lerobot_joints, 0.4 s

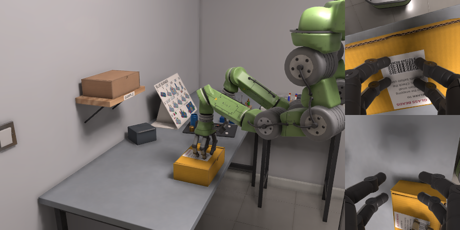R joints -11 -21 61 84 45 -128 -130, 514 -117 1017, 37 6 -93, -92 -9 -37, 48, tips 18 -32 147, 18 33 146, -18 32 147, -18 -32 147. L joints -19 -21 82 42 45 -128 -34, 475 66 949, 2 1 -100, 15 99 1, 36, tips 18 26 147, 18 -26 146, -18 -26 146, -18 26 146. Torso joints 786. Base. Camera -42 1178 1525, 49 -81 -31, -86 -51 -2
{"right_j1.pos": -10.9, "right_j2.pos": -21.4, "right_j3.pos": 61.0, "right_j4.pos": 84.5, "right_j5.pos": 44.9, "right_j6.pos": -127.6, "right_j7.pos": -129.9, "right_grip.pos": 38, "right_thumb_x.pos": 18.5, "right_thumb_y.pos": -31.9, "right_thumb_z.pos": 146.8, "right_index_x.pos": 18.4, "right_index_y.pos": 32.5, "right_index_z.pos": 146.5, "right_middle_x.pos": -18.4, "right_middle_y.pos": 32.2, "right_middle_z.pos": 146.7, "right_ring_x.pos": -18.4, "right_ring_y.pos": -31.7, "right_ring_z.pos": 146.7, "left_j1.pos": -18.9, "left_j2.pos": -20.6, "left_j3.pos": 81.9, "left_j4.pos": 41.8, "left_j5.pos": 44.6, "left_j6.pos": -127.6, "left_j7.pos": -34.2, "left_grip.pos": 28, "left_thumb_x.pos": 18.3, "left_thumb_y.pos": 25.8, "left_thumb_z.pos": 146.9, "left_index_x.pos": 18.4, "left_index_y.pos": -25.8, "left_index_z.pos": 146.3, "left_middle_x.pos": -18.4, "left_middle_y.pos": -25.7, "left_middle_z.pos": 146.3, "left_ring_x.pos": -18.4, "left_ring_y.pos": 26.2, "left_ring_z.pos": 146.4, "t1.pos": 786.4, "forward.pos": 0.0, "left.pos": 0.0, "turn_left.pos": 0.0}

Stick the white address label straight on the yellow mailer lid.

{"right_j1.pos": -10.9, "right_j2.pos": -21.5, "right_j3.pos": 61.1, "right_j4.pos": 84.6, "right_j5.pos": 45.0, "right_j6.pos": -127.7, "right_j7.pos": -129.8, "right_grip.pos": 38, "right_thumb_x.pos": 18.5, "right_thumb_y.pos": -31.4, "right_thumb_z.pos": 147.0, "right_index_x.pos": 18.4, "right_index_y.pos": 32.9, "right_index_z.pos": 147.2, "right_middle_x.pos": -18.4, "right_middle_y.pos": 32.8, "right_middle_z.pos": 146.9, "right_ring_x.pos": -18.4, "right_ring_y.pos": -31.5, "right_ring_z.pos": 146.6, "left_j1.pos": -16.8, "left_j2.pos": -9.8, "left_j3.pos": 78.3, "left_j4.pos": 35.3, "left_j5.pos": 45.4, "left_j6.pos": -128.6, "left_j7.pos": -35.6, "left_grip.pos": 28, "left_thumb_x.pos": 18.2, "left_thumb_y.pos": 25.7, "left_thumb_z.pos": 147.0, "left_index_x.pos": 18.4, "left_index_y.pos": -26.1, "left_index_z.pos": 146.5, "left_middle_x.pos": -18.4, "left_middle_y.pos": -26.4, "left_middle_z.pos": 147.0, "left_ring_x.pos": -18.4, "left_ring_y.pos": 25.6, "left_ring_z.pos": 146.6, "t1.pos": 786.4, "forward.pos": 0.0, "left.pos": 0.0, "turn_left.pos": 0.0}
